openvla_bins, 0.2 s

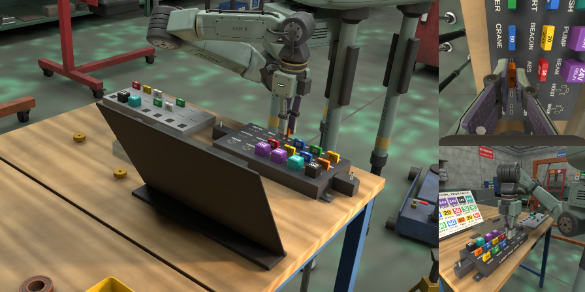R 163 -48 1287, -6 88 46, -63 33 -70, 8. Base. Camera 1487, 5 -88 -47

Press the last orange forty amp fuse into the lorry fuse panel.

127 129 129 128 128 128 0 128 128 128
